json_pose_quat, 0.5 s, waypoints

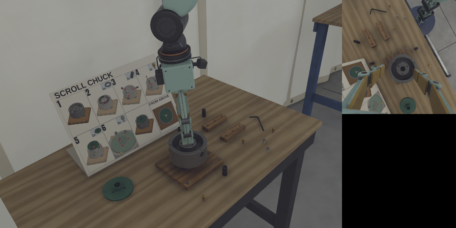R 395 -603 1012, -6 2 -100, 60 80 -2, 108. Camera 922 -4 1597, -52 -65 -56, -75 66 -8
{"arm": {"position": [0.395, -0.603, 1.012], "rotation": [0.030, -0.314, -0.949, -0.001], "gripper": 0.108}}

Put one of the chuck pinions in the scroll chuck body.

{"arm": {"position": [0.366, -0.662, 1.015], "rotation": [0.167, -0.202, -0.965, 0.001], "gripper": 0.066}}
